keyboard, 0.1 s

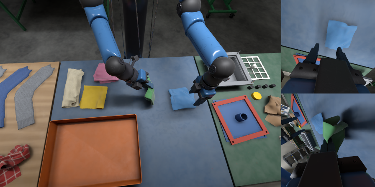R 80 572 280, 69 72 -1, -72 69 1, 6. L 303 573 224, 1 99 -11, -13 11 99, 60. Base. Camera 704, 5 92 39, 100 -6 0

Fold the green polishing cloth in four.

R> x6
